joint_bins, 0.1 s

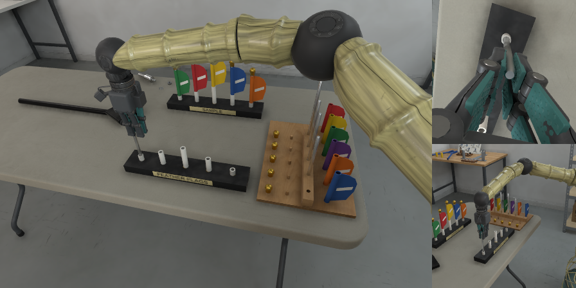R joints 110 6 62 60 120 79 -3, 920 78 901, 1 0 -100, 75 -66 0, 9. Torso joints 496. Camera 235 129 1394, 68 -31 -66, -45 -89 -5

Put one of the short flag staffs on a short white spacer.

128 128 128 128 128 127 128 68 128
